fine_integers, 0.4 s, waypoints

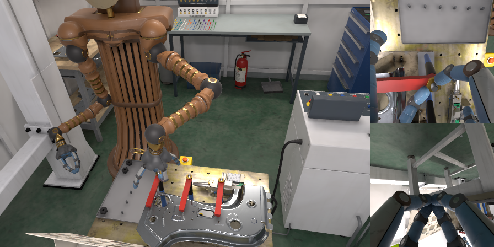R 467 -279 -6, 58 58 -58, -7 74 67, 6, tips 0 -14 178, 11 -2 179, 1 11 178, -10 -1 179. L 704 338 282, -13 -11 -99, -75 -65 16, 20, tips 0 19 163, 115 0 177, 0 -21 163, -115 0 177. Base. Camera 1513 615 1233, -78 -12 -62, -12 99 -5
46674,-27934,-588,2107,23512,9380,613,0,-1437,17816,1114,-219,17878,105,1136,17848,-1035,-73,17898,70439,33797,28184,27192,-12442,-1076,1975,0,1881,16282,11516,-3,17675,-3,-2054,16305,-11538,-35,17740,0,0,0

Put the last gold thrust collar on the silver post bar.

46671,-27997,-616,2106,23493,9439,0,0,-1206,17695,737,-226,17698,73,767,17647,-623,-5,17660,70452,33805,28198,27192,-12441,-1078,2153,0,2039,16291,11599,-3,17679,-7,-2203,16307,-11528,-35,17748,16,-29,0
